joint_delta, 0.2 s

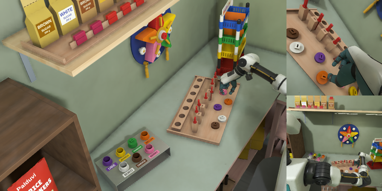R joints 21 59 72 80 -72 -44, 465 -569 86, 1 0 -100, 90 44 1, 11, tips 15 28 124, 15 66 125, 7 43 74, -10 40 66, -22 39 60. Torso joints 355. Base. Camera 35 747 1250, 46 -61 -65, -84 -53 -10

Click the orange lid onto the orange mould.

R532475428499471405501t500500500i500500500m500500500r500500499l500500500 B500500500
